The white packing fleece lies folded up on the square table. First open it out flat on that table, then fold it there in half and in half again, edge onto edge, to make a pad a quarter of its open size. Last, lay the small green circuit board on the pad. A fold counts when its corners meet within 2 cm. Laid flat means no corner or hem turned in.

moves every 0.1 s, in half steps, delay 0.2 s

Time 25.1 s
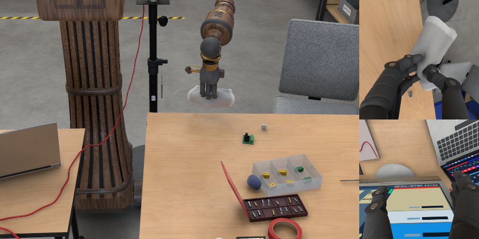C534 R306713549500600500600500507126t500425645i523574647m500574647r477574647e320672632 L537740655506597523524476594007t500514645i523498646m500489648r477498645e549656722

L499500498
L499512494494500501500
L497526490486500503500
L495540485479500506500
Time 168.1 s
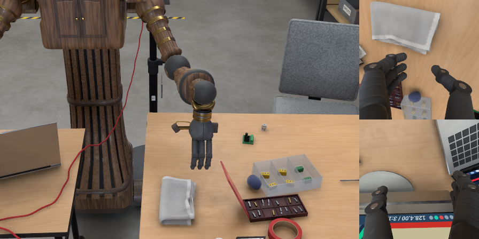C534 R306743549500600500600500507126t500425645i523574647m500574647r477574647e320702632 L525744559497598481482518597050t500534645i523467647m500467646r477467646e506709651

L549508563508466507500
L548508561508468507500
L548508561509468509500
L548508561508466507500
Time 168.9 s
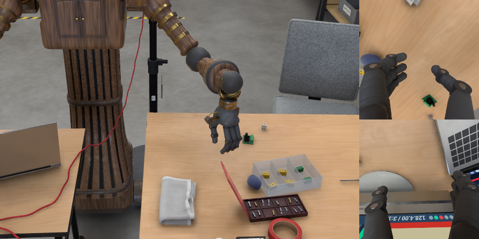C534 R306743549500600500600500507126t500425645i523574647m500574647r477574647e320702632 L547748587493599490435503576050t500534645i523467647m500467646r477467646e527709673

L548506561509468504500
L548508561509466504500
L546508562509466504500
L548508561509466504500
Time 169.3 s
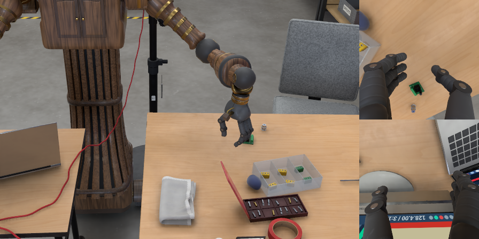C534 R306743549500600500600500507126t500425645i523574647m500574647r477574647e320702632 L557750600491599495418495557050t500534645i523467647m500467646r477467646e536704684

L549508563511466504500
L546508560511468504500
L544506556510470502500
L538506548507474501500
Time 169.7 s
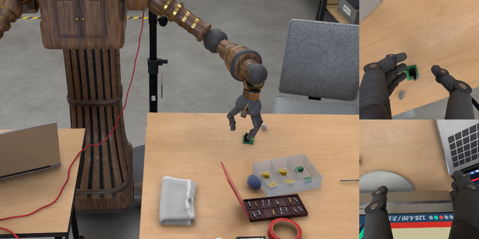C534 R306743549500600500600500507126t500425645i523574647m500574647r477574647e320702632 L568752614489599500407489534050t500534645i523467647m500467646r477467646e543697694

L529504537505480502500
L518502522504488500500
hold
hold
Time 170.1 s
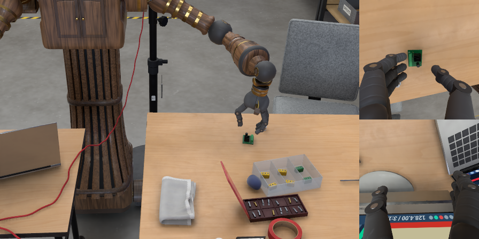C534 R306743549500600500600500507126t500425645i523574647m500574647r477574647e320702632 L574752622488599502403488519050t500534645i523467647m500467646r477467646e547692699

hold
hold
L501516502500496500500
L500534504500494500500
L500540504500492500500
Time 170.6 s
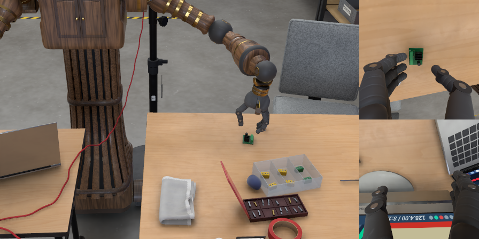C534 R306743549500600500600500507126t500425645i523574647m500574647r477574647e320702632 L574753622488599502402488518050t500534645i523467647m500467646r477467646e546693699

L502538504500492500500
L501532502
L500526500
L500522500
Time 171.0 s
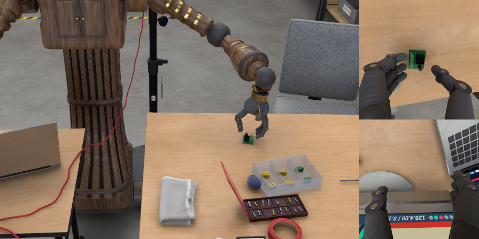C534 R306743549500600500600500507126t500425645i523574647m500574647r477574647e320702632 L574762623487599502402487513050t500534645i523467647m500467646r477467646e544697698

L498522501
L499514503
hold
hold
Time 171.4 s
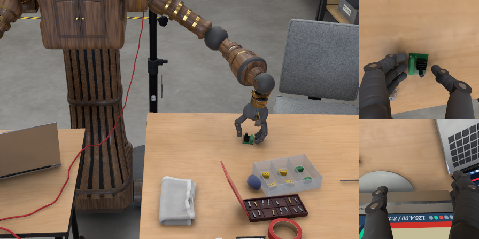C534 R306743549500600500600500507126t500425645i523574647m500574647r477574647e320702632 L574767623488599502402487513050t500534645i523467646m500467646r477467646e543699698

L500500500t500496500i500504500m500504500r500504500
Lt500488500i500512500m500512500r500512500
Lt500488500
L500500500t500488500i500511500m500511500r500511500
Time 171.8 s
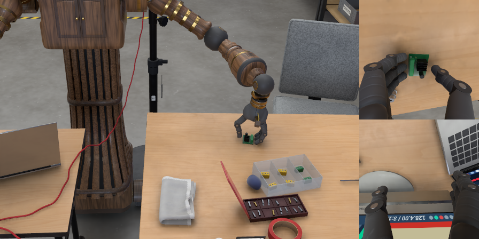C534 R306743549500600500600500507126t500425645i523574647m500574647r477574647e320702632 L574767623488599502402488513043t500531645i523471646m500471646r477471647e543699698

Lt500496499i500501500m500501500r500501500
Lt500491497i500502499m500503499r500503499
Lt500485494i500505498m500506498r500505498
Li500506498r500507498
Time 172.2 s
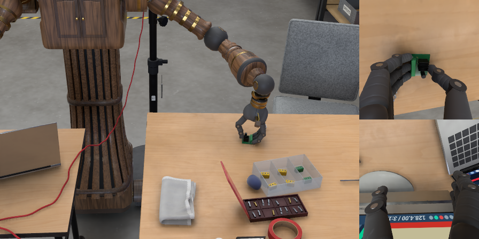C534 R306743549500600500600500507126t500425645i523574647m500574647r477574647e320702632 L574767623488599502402488513032t500525645i523477647m500476647r477476647e542699698

Lt500485495i500508498m500510497r500509497
Lr500510497
Li500508498
L500502500
hold
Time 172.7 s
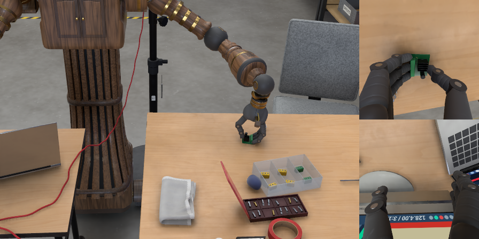C534 R306743549500600500600500507126t500425645i523574647m500574647r477574647e320702632 L575767623488599502402488513030t500524644i523477646m500476647r477477647e542699698

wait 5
L501480502
L500458500500498500500
L497444495500496500500
L489444487500494500500
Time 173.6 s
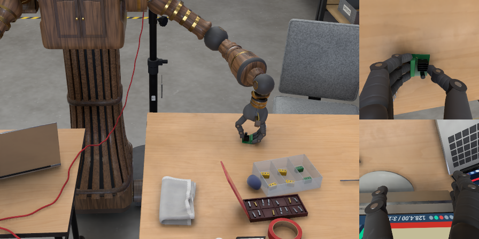C534 R306743549500600500600500507126t500425645i523574647m500574647r477574647e320702632 L575764623488599502402488513030t500524644i523478646m500476647r477477647e544697699

L477456471500484500500
L463474453500474500500
L454488440499470498500
L449496434499466498500
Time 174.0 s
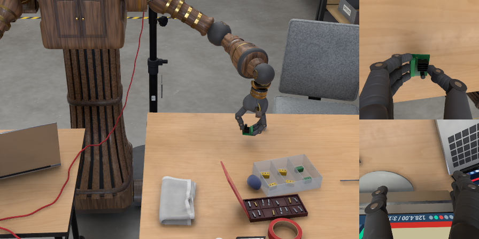C534 R306743549500600500600500507126t500425645i523574647m500574647r477574647e320702632 L571754618488599501401488503030t500524644i523478646m500476647r477477647e544696696

L447498430497464499500
L447498430497464499500
L446498433497464499500
L446498433497464499500
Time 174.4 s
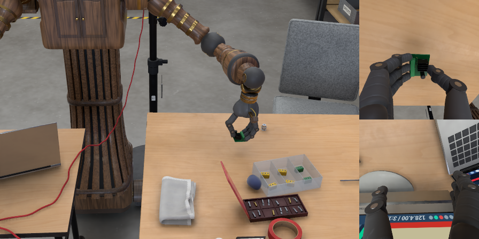C534 R306743549500600500600500507126t500425645i523574647m500574647r477574647e320702632 L560753603489599497403489478030t500524644i523478646m500476647r477477647e536705684

L448498432497466499500
L448498432498466501500
L446498433498464501500
L448498432498464501500
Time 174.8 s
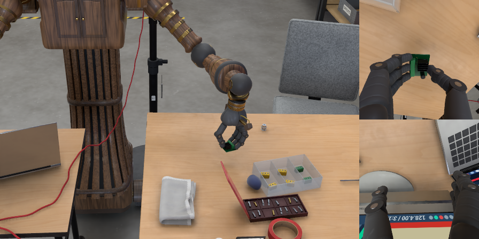C534 R306743549500600500600500507126t500425645i523574647m500574647r477574647e320702632 L548753588491599492413489453030t500524644i523478646m500476647r477477647e525709671

L448498432496464502500
L448498432496464502500
L446498433496464502500
L446498433496466502500
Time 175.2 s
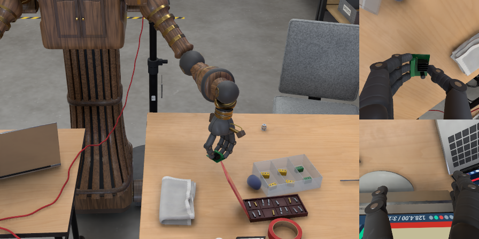C534 R306743549500600500600500507126t500425645i523574647m500574647r477574647e320702632 L537752573492599489429487431030t500524644i523478646m500476647r477477647e514710658

L448498432496466502500
L448498432495464503500
L446498433495464503500
L446498433497466504500
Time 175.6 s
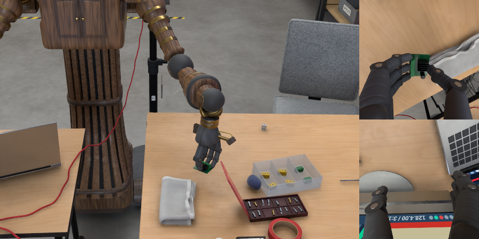C534 R306743549500600500600500507126t500425645i523574647m500574647r477574647e320702632 L525752558494599485450484415030t500524644i523478646m500476647r477477647e503707647

L450496436496468504500
L455498442495470503500
L466504454496474502500
L475508468496482502500
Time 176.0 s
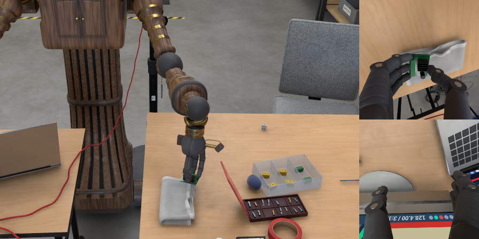C534 R306743549500600500600500507126t500425645i523574647m500574647r477574647e320702632 L514752543495598481474480405030t500524644i523478646m500476647r477477647e493698636

L484516481498490501500
L493522490
L498524496498498501500
L498524501
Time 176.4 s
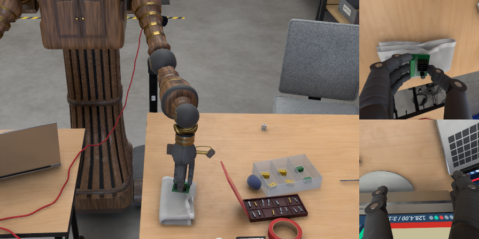C534 R306743549500600500600500507126t500425645i523574647m500574647r477574647e320702632 L509755537497598479486479403030t500524644i523478646m500476647r477477647e490693632

L500524500
L500522500500500500500
L498514501
hold
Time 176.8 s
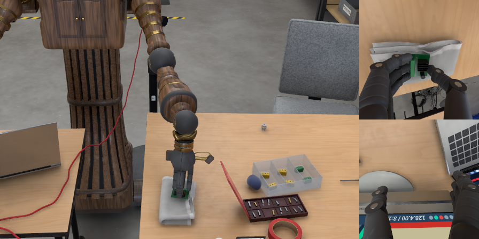C534 R306743549500600500600500507126t500425645i523574647m500574647r477574647e320702632 L509761536497598478487478403030t500524644i523478646m500476647r477477647e490692631

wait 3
L500498500t500485495m500509498r500508498
Lt500488496i500505498m500506498r500506498
L500496500t500497499i500499500m500501500r500500499
Lt500506500i500494500m500495500r500495500
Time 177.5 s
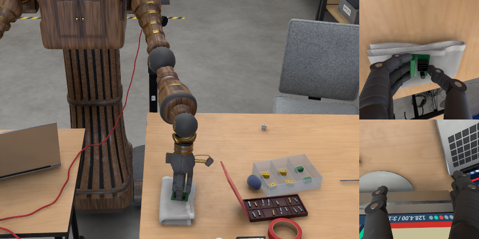C534 R306743549500600500600500507126t500425645i523574647m500574647r477574647e320702632 L509762536497598478487478403030t500524644i523478646m500476647r477477647e490692631

Lt500508500i500493500m500494500r500494500
L501494502t500509500i500493500r500494500
L502476504t500505500i500496500r500496500
L502460508i500499500r500499500
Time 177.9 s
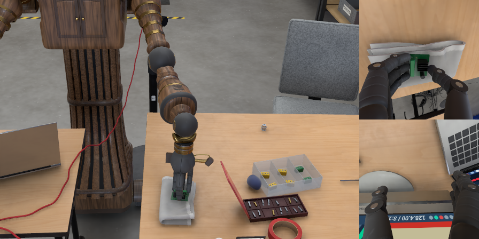C534 R306743549500600500600500507126t500425645i523574647m500574647r477574647e320702632 L509761536497598478487478403039t500529645i523472646m500472647r477472646e490692631

L504450513
L510454520503500501500
L522472531506500499500
L533492544511500499500
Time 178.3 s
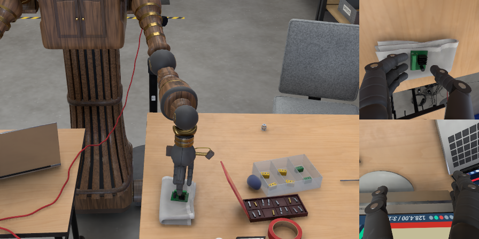C534 R306743549500600500600500507126t500425645i523574647m500574647r477574647e320702632 L509753538497598478487478403044t500532645i523470646m500470647r477470646e491697635

L538506550511500499500
L541512551511500499500
L540516554511500499500
L541514551511500499500
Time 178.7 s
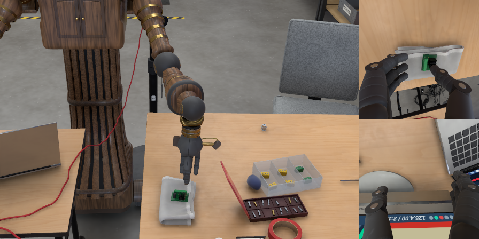C534 R306743549500600500600500507126t500425645i523574647m500574647r477574647e320702632 L517752548498599485487485402045t500532645i523470646m500470647r477470646e496702640

L537518547511500499500
L531522540511500499500
L521526528508500498500
L512530514506500499500
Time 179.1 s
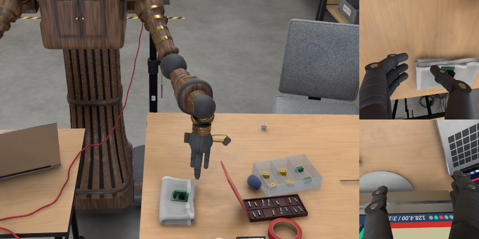C534 R306743549500600500600500507126t500425645i523574647m500574647r477574647e320702632 L525756559498600493487493401045t500532645i523470646m500470647r477470646e502705645

L503532505506500499500
L500532500
L499534498504500498500
L500530500504500498500
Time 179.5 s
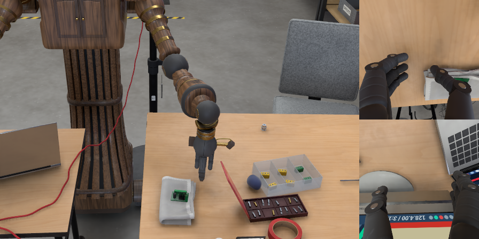C534 R306743549500600500600500507126t500425645i523574647m500574647r477574647e320702632 L527762562499600498487498401045t500532645i523470646m500470647r477470646e501705644

L500516500
hold
L498500501500500500500
hold
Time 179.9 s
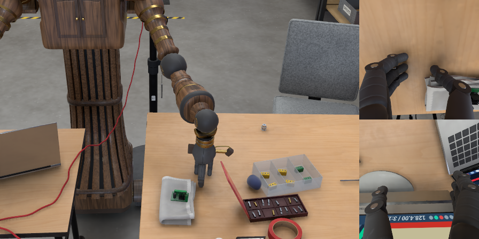C534 R306743549500600500600500507126t500425645i523574647m500574647r477574647e320702632 L527767562500600500487500401045t500532645i523470646m500470647r477470646e500704643

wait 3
L495500503m500501500
L488500504
L487498502
L489498501
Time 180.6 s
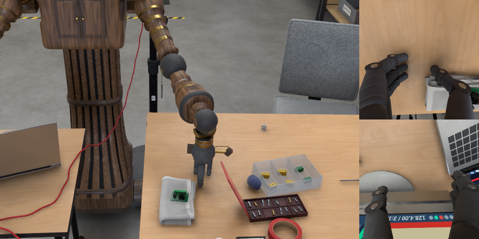C534 R306743549500600500600500507126t500425645i523574647m500574647r477574647e320702632 L526768562500600500487500401044t500532645i523470646m500470646r477470646e500705643

L492500502
L492500502m500499500
L494498501
L494498501
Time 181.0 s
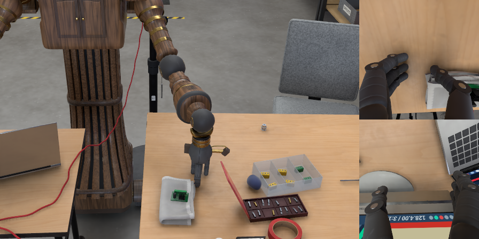C534 R306743549500600500600500507126t500425645i523574647m500574647r477574647e320702632 L524768562500600500487500401044t500532645i523470646m500471647r477470646e499706644

L496500500
hold
hold
hold
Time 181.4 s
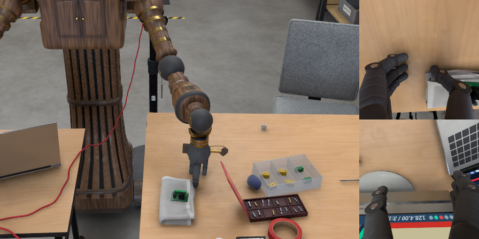C534 R306743549500600500600500507126t500425645i523574647m500574647r477574647e320702632 L523768562500600500487500401045t500532645i523470646m500470646r477470646e498707644

hold
Lm500501500
hold
L505498502
L514498502
L521496503
L523494506
L521484512
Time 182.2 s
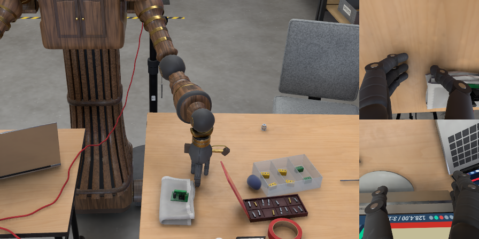C534 R306743549500600500600500507126t500425645i523574647m500574647r477574647e320702632 L526767562500600500487500401044t500532645i523470646m500470646r477470646e500706644

L520468517
L519460520
L516462519
L512472514
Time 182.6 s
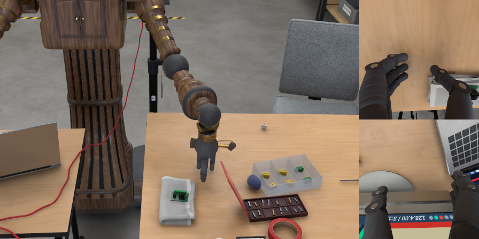C534 R306743549500600500600500507126t500425645i523574647m500574647r477574647e320702632 L530761566500600500487500401044t500532645i523470646m500470646r477470646e503707647

L505488506
L501496502
hold
hold
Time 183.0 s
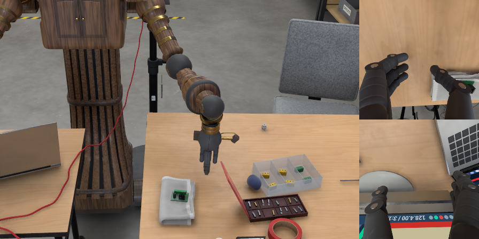C534 R306743549500600500600500507126t500425645i523574647m500574647r477574647e320702632 L532758567500600500487500401044t500532645i523470646m500470646r477470646e505707649

L502488513498502501500
L504474527
L507464541496504500500
L508458547494504501500
L509456549495504503500
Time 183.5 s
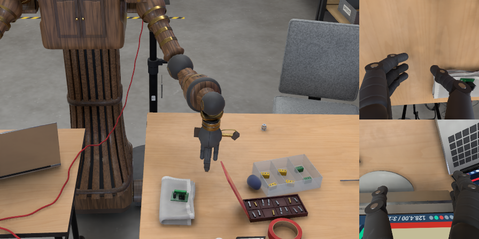C534 R306743549500600500600500507126t500425645i523574647m500574647r477574647e320702632 L532754571499600499485499401044t500532645i523470646m500470646r477470646e509711655

L508456547496504502500
L506464539496504502500
L503474528
L501486515
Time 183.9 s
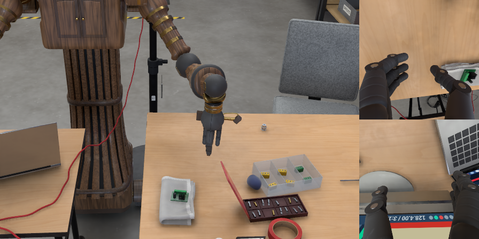C534 R306743549500600500600500507126t500425645i523574647m500574647r477574647e320702632 L534745581499600494482494402044t500532645i523470646m500470646r477470646e517713666

hold
hold
hold
L483504488
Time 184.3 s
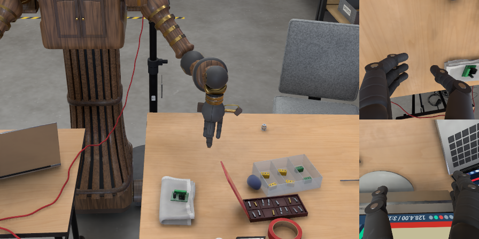C534 R306743549500600500600500507126t500425645i523574647m500574647r477574647e320702632 L534742584498600494482493402044t500532645i523470646m500470646r477470646e519712667

L463512476502500499500
L444518463504498498500
L430522454506498499500
L423524449506498499500
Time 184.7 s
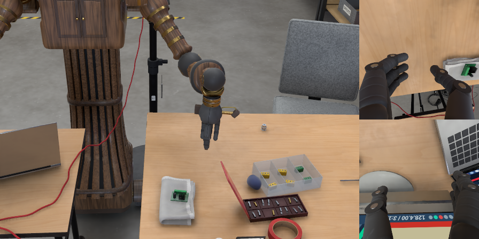C534 R306743549500600500600500507126t500425645i523574647m500574647r477574647e320702632 L529744581498600495482494402044t500532645i523470646m500470646r477470646e512714662

L420526448506498499500
L421526450506498499500
L425524453505498497500
L437524460505498497500
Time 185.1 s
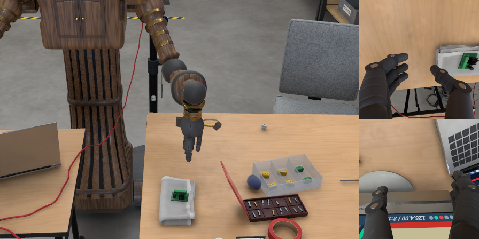C534 R306743549500600500600500507126t500425645i523574647m500574647r477574647e320702632 L512750570499600500483500401044t500532645i523470646m500470646r477470646e495714649

L453524468
L472528480
L487532491500500500500
L494528496
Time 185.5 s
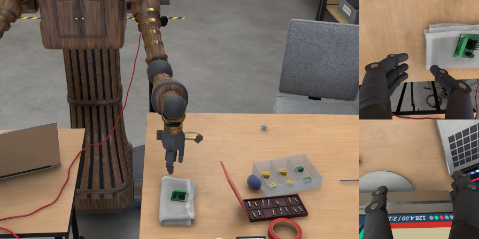C534 R306743549500600500600500507126t500425645i523574647m500574647r477574647e320702632 L500756561500600504484503401044t500532645i523470646m500470646r477470646e486710643

L499518498
L501512502
L503510501
L504506500
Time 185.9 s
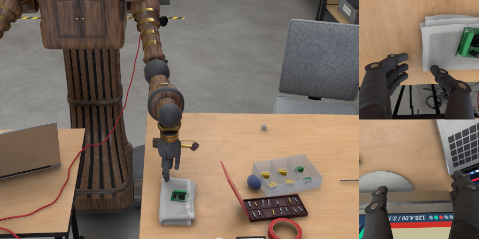C534 R306743549500600500600500507126t500425645i523574647m500574647r477574647e320702632 L499761560500600504484504401044t500532645i523470646m500470646r477470646e485711643

L507502501
L507500501
L507500501
L507498501
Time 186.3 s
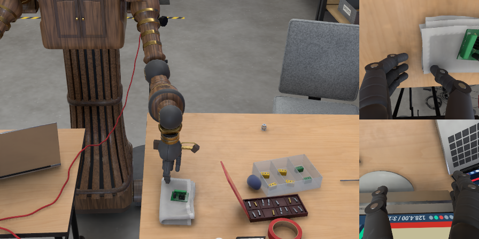C534 R306743549500600500600500507126t500425645i523574647m500574647r477574647e320702632 L500763560500600504484504401044t500532645i523470646m500470646r477470646e485710643

hold
L503500501
hold
hold
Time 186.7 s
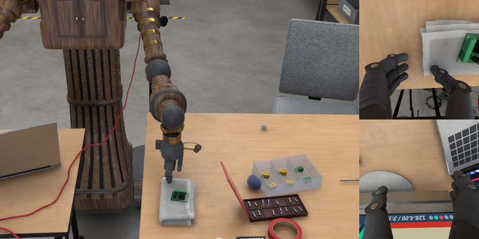C534 R306743549500600500600500507126t500425645i523574647m500574647r477574647e320702632 L501762560500600504484504401044t500532645i523470646m500470646r477470646e486710643

L500498500
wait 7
L500502500
L503506501
L504504500
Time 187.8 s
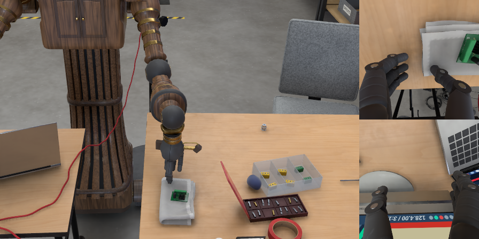C534 R306743549500600500600500507126t500425645i523574647m500574647r477574647e320702632 L501763560500600504484504401044t500532645i523470646m500470646r477470646e486710643

L505500502
L507498501
L507500501
hold
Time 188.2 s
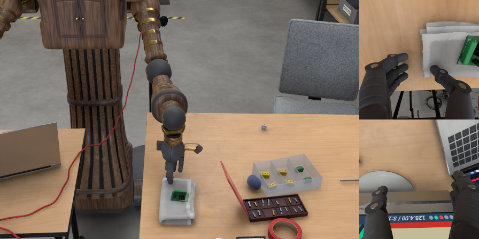C534 R306743549500600500600500507126t500425645i523574647m500574647r477574647e320702632 L502763560500600504484504401044t500532645i523470646m500470646r477470646e487710643

Lt500499500
Lt500499501
hold
L500496500
L501482502
L502464504
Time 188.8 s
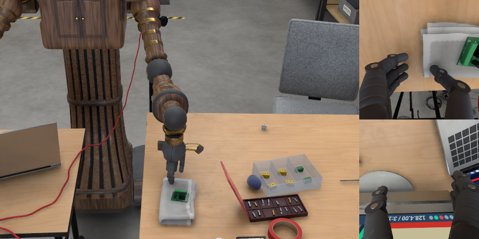C534 R306743549500600500600500507126t500425645i523574647m500574647r477574647e320702632 L502763560500600504484504401043t500531645i523470646m500470646r477470646e487710643

L508456507
L518458513498500501500
L540464527496500502500t500501499
L560470539496502500500
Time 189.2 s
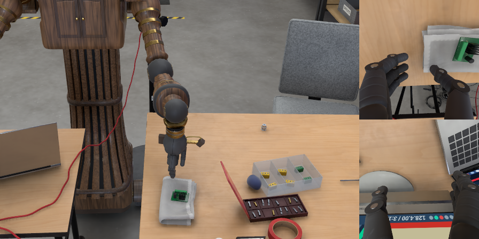C534 R306743549500600500600500507126t500425645i523574647m500574647r477574647e320702632 L504755562500600503484503401043t500531645i523470646m500470646r477470646e489710644

L576468549494502501500
L581468555492502502500
L582468557492504502500
L577470551494504501500
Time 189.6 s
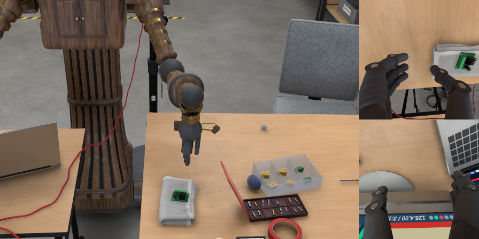C534 R306743549500600500600500507126t500425645i523574647m500574647r477574647e320702632 L520748572499600498483498401044t500532645i523470646m500470646r477470646e503714654

L563476540496502502500
L544484530496500502500
L523490515
L507496505
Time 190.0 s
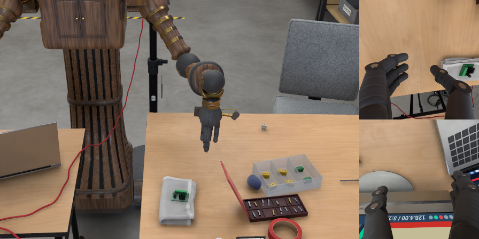C534 R306743549500600500600500507126t500425645i523574647m500574647r477574647e320702632 L534743581498600493482493402044t500532645i523470646m500470646r477470646e517712664

hold
hold
hold
hold
